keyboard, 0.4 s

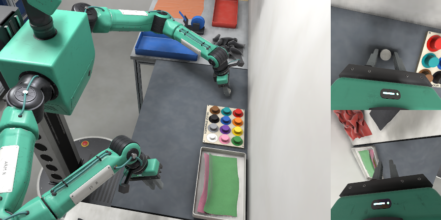R -34 940 494, 42 91 -7, -89 42 16, 20. L 301 1075 1077, 33 94 -6, -18 0 -98, 44. Base. Camera 1092, 0 75 66, 100 0 0

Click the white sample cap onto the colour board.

L> f1 w1 x14
